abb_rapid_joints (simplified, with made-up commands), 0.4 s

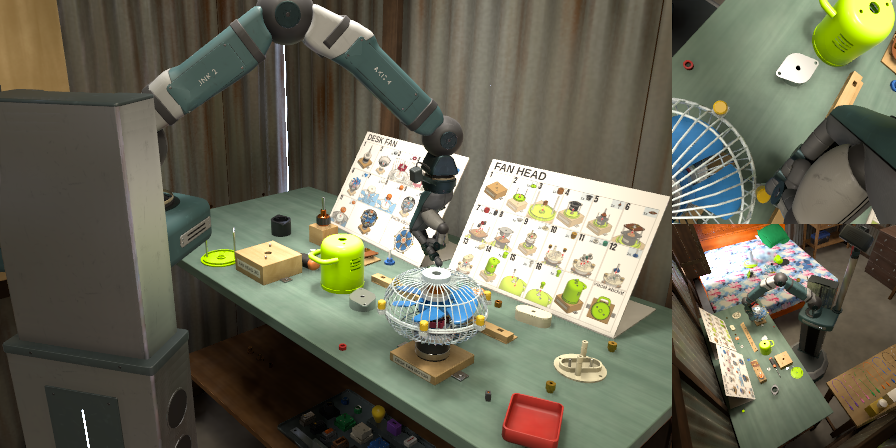R joints 66 45 88 48 -113, 251 -514 159, -42 -43 -80, 54 59 -60, 0, tips 21 44 80, 17 47 124, 6 44 75. Torso joints 713. Base. Camera -836 -598 615, 91 24 -33, 26 -97 0
MoveAbsJ [65.7,45.3,87.7,48.0,-112.7], v10, fine, tool0;
g_MoveTo 0.0;
Set_thumb [21.3,44.3,80.2];
Set_index [17.3,46.9,124.2];
Set_middle [5.8,44.1,74.9];
Set_torso [712.7];
Set_base [0.0,0.0,0.0];

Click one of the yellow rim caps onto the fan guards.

MoveAbsJ [67.1,41.1,95.1,30.7,-72.1], v200, fine, tool0;
Set_thumb [21.5,44.2,79.9];
Set_index [17.0,47.8,124.9];
Set_middle [5.8,44.1,74.8];
Set_base [0.1,0.0,0.0];
